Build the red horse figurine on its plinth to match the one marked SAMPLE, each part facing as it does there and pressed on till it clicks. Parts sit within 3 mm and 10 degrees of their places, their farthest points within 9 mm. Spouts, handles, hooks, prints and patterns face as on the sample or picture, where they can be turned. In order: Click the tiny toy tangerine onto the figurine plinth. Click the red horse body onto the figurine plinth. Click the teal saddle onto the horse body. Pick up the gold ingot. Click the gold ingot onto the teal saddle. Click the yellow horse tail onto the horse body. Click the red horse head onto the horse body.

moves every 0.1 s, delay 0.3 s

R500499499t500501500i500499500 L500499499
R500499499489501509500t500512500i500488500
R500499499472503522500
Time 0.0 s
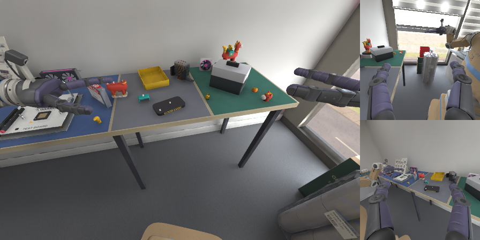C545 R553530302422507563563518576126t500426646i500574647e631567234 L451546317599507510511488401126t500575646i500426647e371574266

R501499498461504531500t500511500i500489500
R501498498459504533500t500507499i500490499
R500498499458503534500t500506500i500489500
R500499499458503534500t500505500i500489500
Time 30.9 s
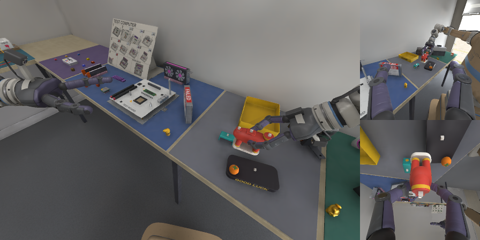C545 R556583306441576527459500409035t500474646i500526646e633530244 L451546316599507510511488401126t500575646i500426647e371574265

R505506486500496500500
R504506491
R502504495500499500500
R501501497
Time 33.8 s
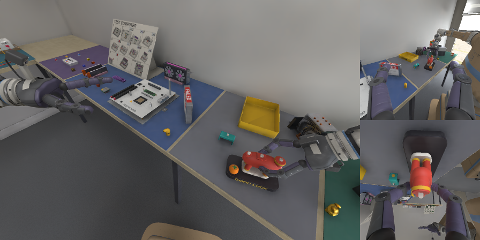C545 R560592298439576522465499406035t500475645i500527646e636534238 L451546317599507510511488401126t500575646i500426647e372574266

hold
R500509498
R500506498
R500503498
R500500498
R500497498
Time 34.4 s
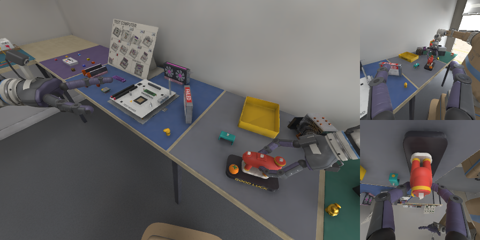C545 R560592298439577522465499406035t500475645i500527646e636534238 L451546317599507510511488401126t500575646i500426647e372574266

R500495498
R500493498
hold
R500495499
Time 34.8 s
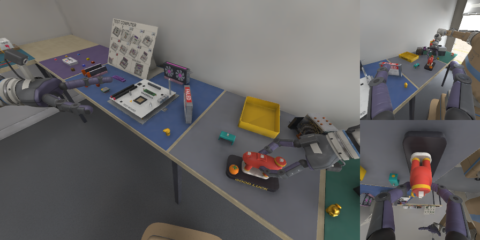C545 R560591297440577521465498406035t500475645i500527646e636533238 L451546317599507510511488401126t500575646i500426647e371574265

hold
hold
hold
R500500499
R500503499
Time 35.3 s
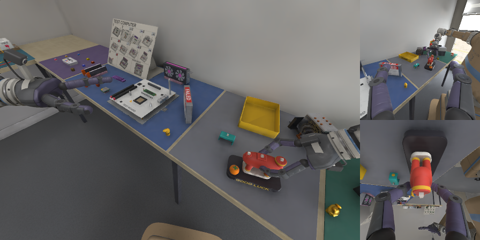C545 R560591297440577522465499406035t500475645i500527646e636533238 L451546316599507510511488401126t500575646i500426647e371574265

hold
hold
hold
Rt500513496i500480494 L500499499523501502500t500488500i500512500
Rt500499500i500499500 L500499499545503505500
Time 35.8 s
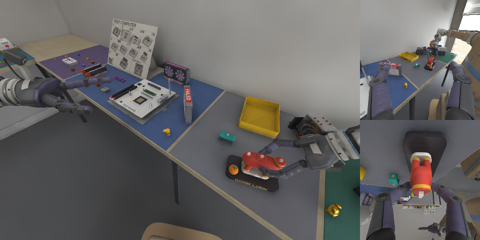C545 R560592297440577522465499406035t500475645i500527646e636534238 L451546316599507510511488401126t500575646i500426647e371574265

Rt500498500i500502500 L500498498553504506500t500489500i500511500
R501498499t500496500i500504500 L500499499553504506500t500493499i500510499
R504490499t500490500i500510500 L500499499554504506500t500494500i500511500
R508479500t500489500i500510500 L501499499551503506500t500494500i500511500
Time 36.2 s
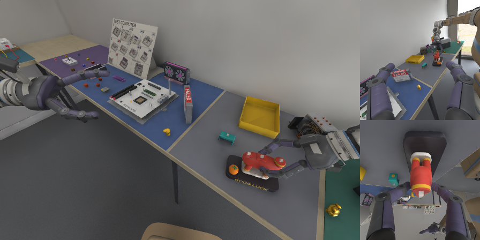C545 R560592297440577522465499406039t500473646i500528647e636534238 L451546316599507510506541409109t500563646i500438647e370573264

R511469505500504500500t500492500i500507500 L506500500535500508500t500494500i500511500
R512464512500508500500 L512502502518496510500t500493500i500505500
R511464522501510501500 L517505503511494511500t500493500i500504500
R510466532501512501500 L519510504510493512500t500497500i500501500
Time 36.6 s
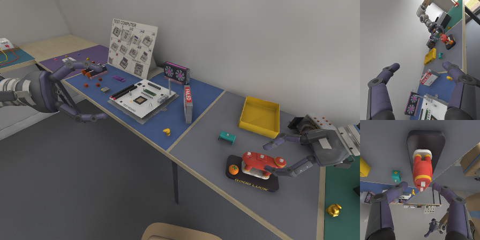C545 R563583298441577523462499407058t500462646i500538647e636531236 L452546317599510512496590457089t500556646i500450647e368570263

R509471538501513501500e490483517 L520515505510493512500t500498500i500512499
R507476541501513501500 L521518505510494512500i500501500
R505480542501512501500 L523522505510495513500t500497500
R504485541501512501500 L523526505509495514500t500497500
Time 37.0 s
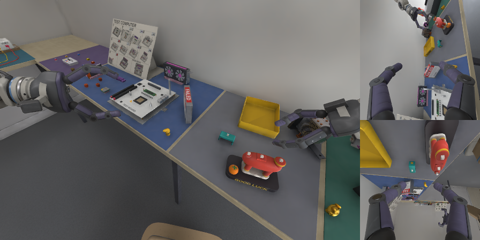C545 R568569312444576534447499415059t500462646i500538647e634525240 L460552320594524524484594471079t500550646i500454647e367566266

R504489536501512501500 L524528506509495514500i500498500
R504493528501510500500 L524529506508495514500
R503496520501507500500 L522527504507496513500
R502497514501505500500 L519524503506497511500
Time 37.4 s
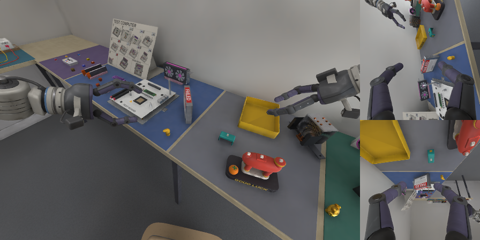C545 R571563331451575544431498427059t500462646i500538647e627520250 L472565323585539536464592484076t500547646i500454647e371565274

R501498507 L514519502505498508500
L510514501504499506500
R500499499501500500500 L507510501502499505500
L506507501501499503500
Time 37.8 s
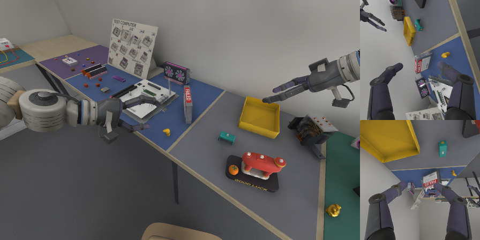C545 R571562337453575548427498431059t500462646i500538647e624519253 L478575325577547543452587490076t500547646i500454647e380569284

hold
L500500499500500501500
hold
hold
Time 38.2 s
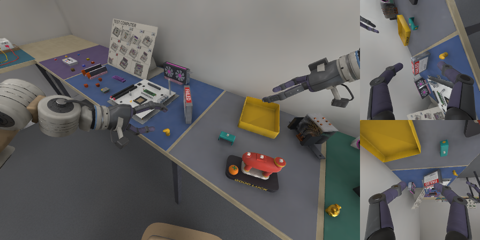C545 R572562337453574548427499431059t500462646i500538647e625519253 L481579326575550545448585492076t500547646i500454647e384570286

hold
hold
L500498498
L500497498
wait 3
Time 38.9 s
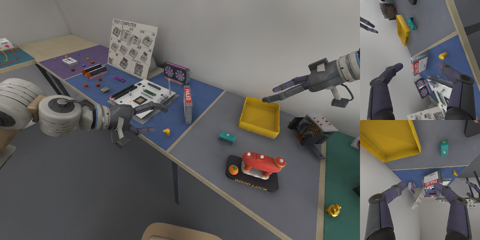C545 R572562337453574548427499431059t500462646i500538647e625520253 L481578326574550544448585492076t500547646i500454647e384570287

R499497498 L500497499e498497500
R499493498e498497503 L500493499e497492499
R500487499e498494504 L499488498e498488498
R500483499e497490504 L500483498e499484498
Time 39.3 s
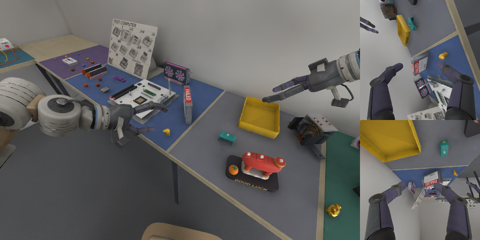C545 R571562337453574548427499431059t500462646i500538647e625519253 L481578326574550544448585492076t500547646i500454647e384569287

R500479499e497486504 L500478499e500479499
R500474499e497482504 L500474499e500475500
R499471498e496479504 L500471499501500500500e500473502
R499474498e496481503 L499474499e500477501
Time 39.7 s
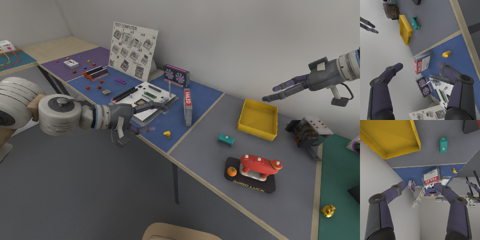C545 R572561338453574548427499431059t500462646i500538647e624523255 L481578327574550544448585492076t500547646i500454647e383569288

R500478499e497483503 L499478499e501480500
R500480499e498483503 L500480499e501481499
R500481499e498483502 L500480499e501481499
R500478499e497482503 L500478499e501480500
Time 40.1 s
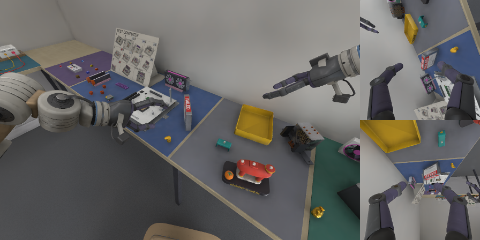C545 R572560339453574548427499431059t500462646i500538647e624523257 L481576328574550545448585493076t500547646i500454647e383567289

R499479499e497483503 L500478499e501480500
R499481498e498484502 L500481498e501482499
R500479498e498482502 L500479499e501481500
R500480499e498483502 L500480499e501482500
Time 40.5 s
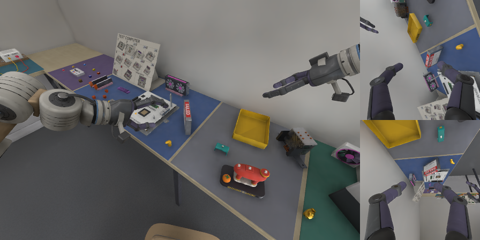C545 R572560340453574548427499431059t500462646i500538647e623523258 L481576328574550545448585492076t500547646i500454647e383566289

R500481499e498484503 L500481499e501483499
R500480499e498483503 L500479498e501481500
R500479499e498483503 L500478498e501480500
R500480498e498483503 L500479499e501480499
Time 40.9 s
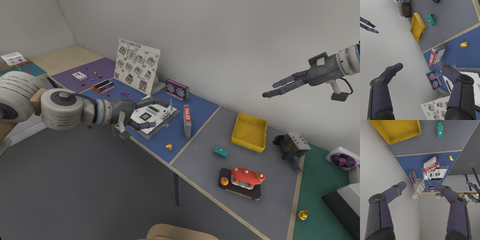C545 R572560340453574548427499431059t500462646i500538647e623524259 L481577329574550545448585492076t500547646i500454647e383566289

R499478498e497481503 L500478499e501479500
R499479499e497482503 L499479499e500480500
R500480499e497484503 L499480499e501482500
R500482498e498486503 L500483499e501484499
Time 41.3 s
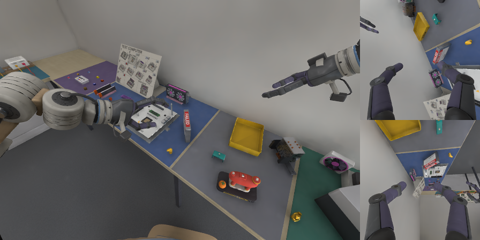C545 R572560341453574548427499431059t500462646i500538647e622526260 L482577329574550545448585492076t500547646i500454647e383566289

R499488498e499489503 L500488498e500487497
R499493499e498495503 L500493498e500493497
R500497499
L500498499499500500500
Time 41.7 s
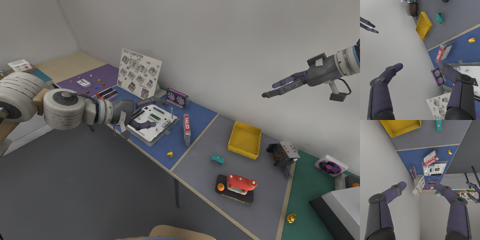C545 R572561341453574548427499431059t500462646i500538647e622527261 L481578330574550545448585492076t500547646i500454647e383566289

hold
hold
hold
B500502496
